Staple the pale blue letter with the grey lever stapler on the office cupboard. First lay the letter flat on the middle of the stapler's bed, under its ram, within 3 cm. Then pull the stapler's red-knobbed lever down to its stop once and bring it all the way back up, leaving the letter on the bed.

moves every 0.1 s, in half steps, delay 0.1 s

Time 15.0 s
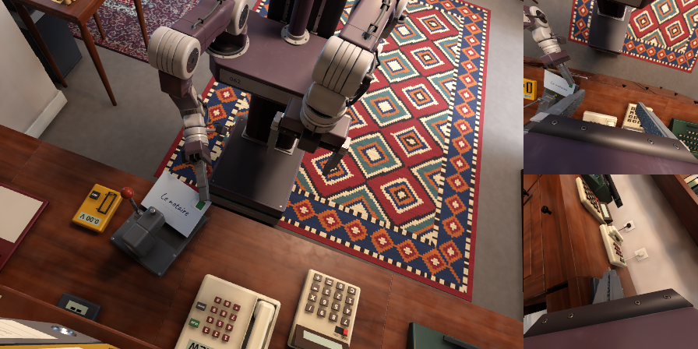C563 R484721335520525405481406472001e467643391 L536654336500600500594500467110e565602391

R470518461
R477514468
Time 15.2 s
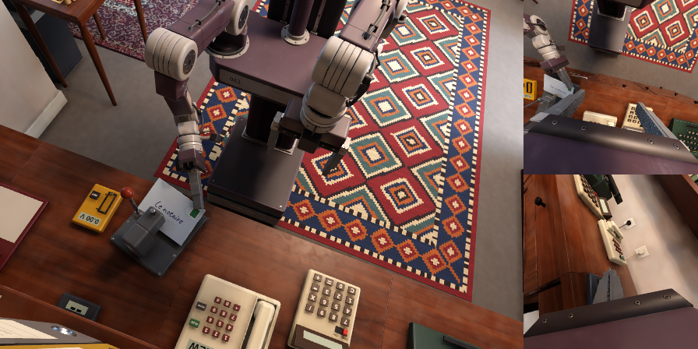C563 R481723330520525405481406472001e466644391 L536654336500600500594500467110e565602391

R483510477502500500515
R489508488511500494500
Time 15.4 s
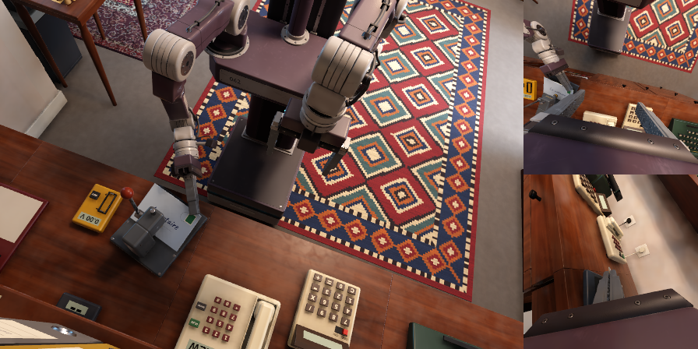C563 R479724328520525405481406471001e465645391 L536654336500600500594500467110e565602391

R494506493520500488531
R496506493525500483500
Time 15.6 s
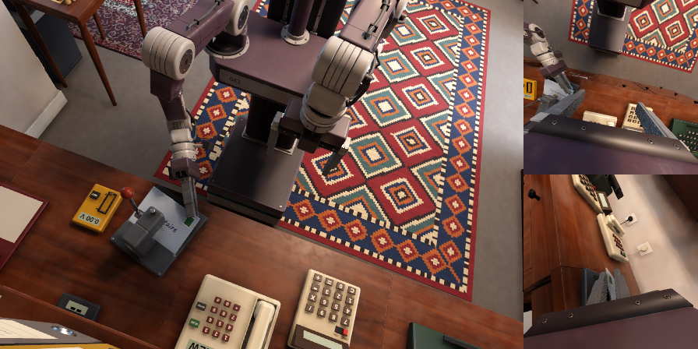C563 R479725327522531407477409465032e465642392 L536654337500600500594500467110e565602391

R496506493527500482507
R498506500525502485500
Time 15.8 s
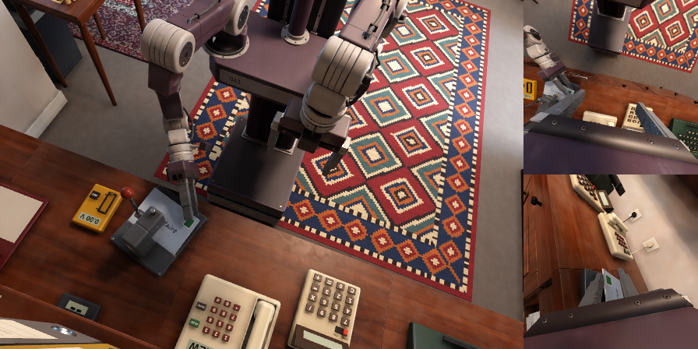C563 R478726326524538411471415456039e465638394 L536654337500600500594500467110e565602391

R504506509520502488500
R514504520513500493500
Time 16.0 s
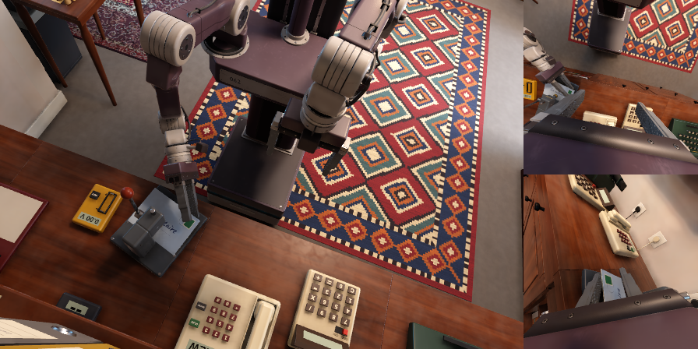C563 R478726326525543413467420450039e466635395 L536654337500600500594500467110e565602391

R520500529
R523496532
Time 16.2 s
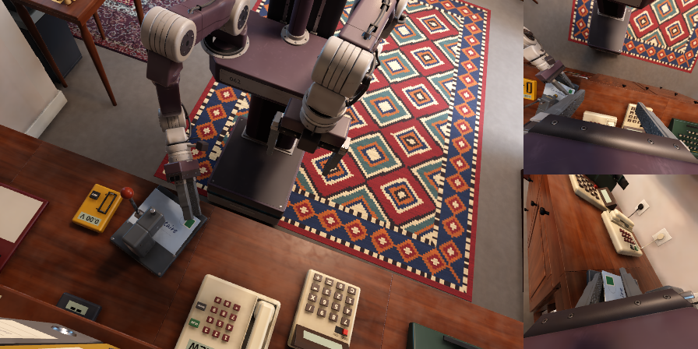C563 R480726329526545415466421448039e466633395 L536654337500600500594500467110e565602391

R520494529
R512496518
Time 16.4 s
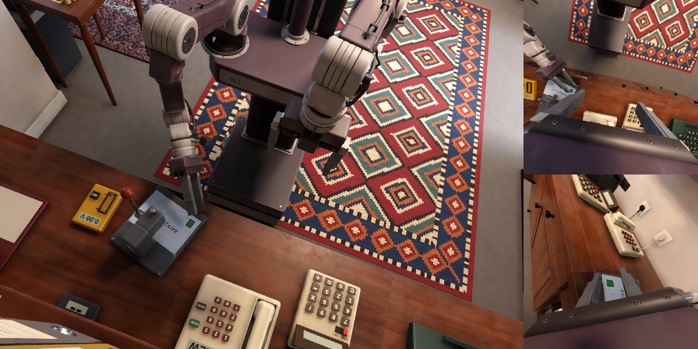C563 R482725332526545415466421448039e467632396 L536654337500600500594500467110e565602391

hold
hold
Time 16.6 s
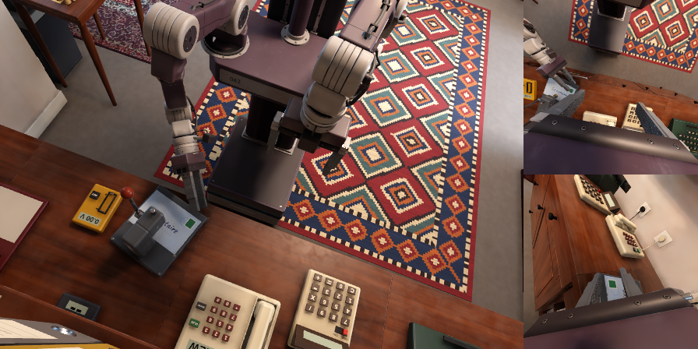C563 R483725333526545415466421448039e467632396 L536654337500600500594500467110e565602391

R500502502
hold
R503494504500498502500
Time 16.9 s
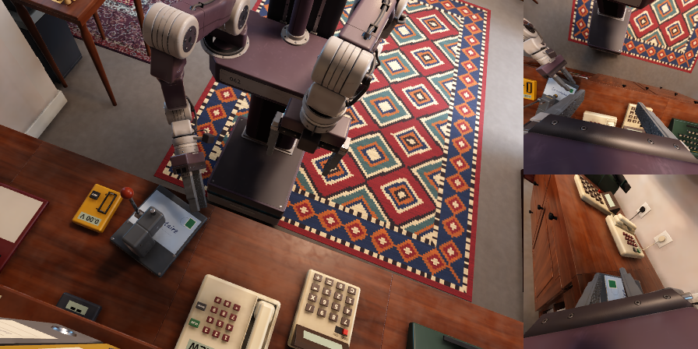C563 R483725333526545415466421448039e467632396 L536654336500600500594500467110e565602391

R503484504504494507500
R505472505507488515504
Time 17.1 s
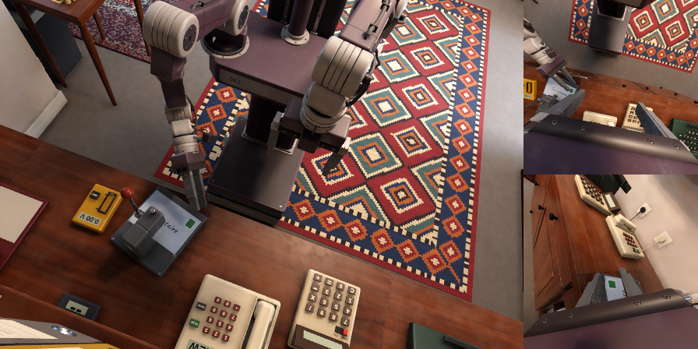C563 R483723333526547415469421447039e468630397 L536654336500600500594500467110e565602391

R506458509513482522500
R506448511516478527506
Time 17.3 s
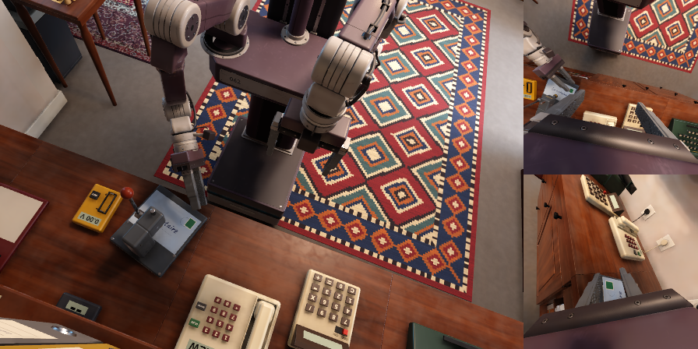C563 R483719334528552419478421442043e470623400 L536654336500600500594500467110e565602391

R507444513516478527500
R504446511516478527503
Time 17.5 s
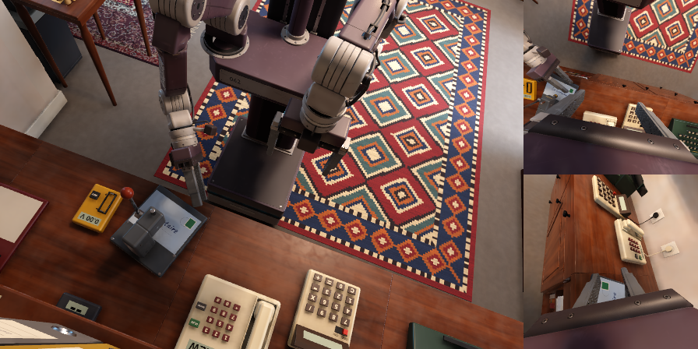C563 R484713335528559424491423437045e473614406 L536654337500600500594500467110e565602391

R500446510516476527500
R493446506516476527500
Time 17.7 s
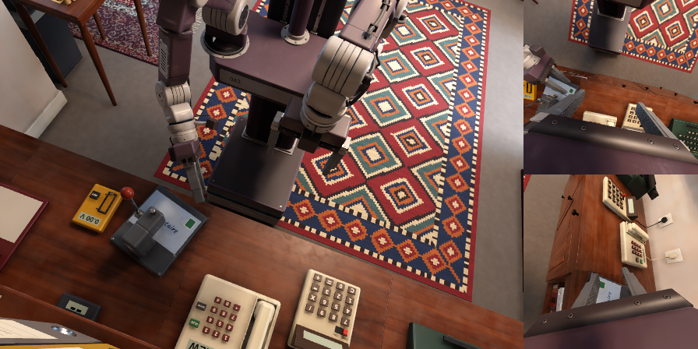C563 R484707336528566430504427432048e476608412 L536654337500600500594500467110e565602391

R484448503516478529500
R475450499516478529505
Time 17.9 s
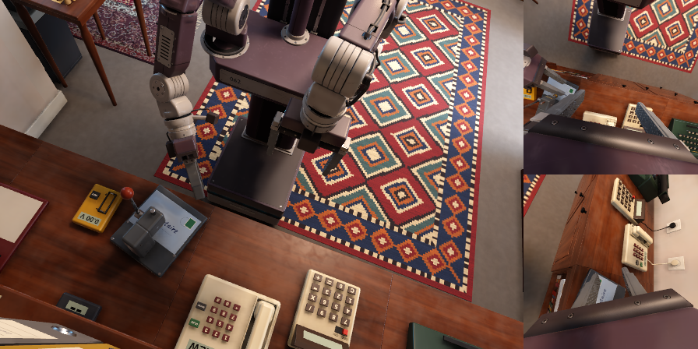C563 R483702336527573437517432429048e479604417 L536654337500600500594500467110e564602391

R465450497516478527500
R456452495516478527503
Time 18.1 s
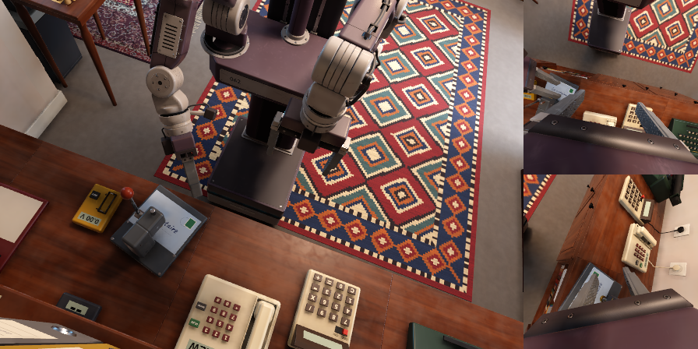C563 R479696336524578443529438427053e480602420 L536654337500600500594500467110e565602391

R452452495516478529500
R450452496518478529503
